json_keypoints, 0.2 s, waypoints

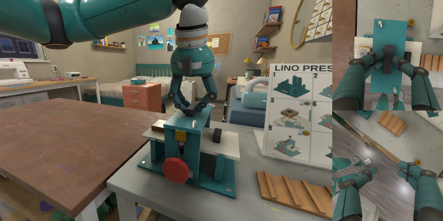R 385 -165 206, 19 34 -92, 87 -49 0, 46, tips 0 -33 145, 12 31 146, -12 31 146. L 460 268 163, 31 15 -94, 40 -92 -1, 16, tips 0 18 145, 12 -15 147, -12 -16 146. Base. Head 46 19. Camera 173 67 267, 66 68 -32, 72 -70 0
{"right": {"points": [362.3, -206.1, 316.4, 356.2, -148.7, 206.1, 414.2, -181.2, 206.0], "thumb": [0.0, -32.6, 145.3], "index": [11.5, 31.1, 146.3], "middle": [-11.5, 30.8, 146.4]}, "left": {"points": [422.8, 250.1, 276.0, 467.6, 251.5, 163.2, 453.2, 284.4, 163.6], "thumb": [0.0, 17.7, 144.8], "index": [11.5, -15.0, 146.8], "middle": [-11.5, -15.6, 145.6]}, "base": [0.0, 0.0, 0.000], "head": [0.800, 0.326]}

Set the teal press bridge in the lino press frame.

{"right": {"points": [394.0, -212.2, 291.8, 379.0, -161.3, 178.1, 445.3, -193.1, 178.8], "thumb": [0.0, -36.1, 145.2], "index": [11.5, 34.4, 146.4], "middle": [-11.5, 34.8, 146.5]}, "left": {"points": [423.0, 250.3, 277.5, 468.3, 250.1, 164.7, 452.6, 286.0, 165.1], "thumb": [0.0, 19.6, 144.7], "index": [11.5, -17.5, 146.8], "middle": [-11.5, -19.1, 145.6]}, "base": [0.1, 0.1, 0.000], "head": [0.798, 0.326]}
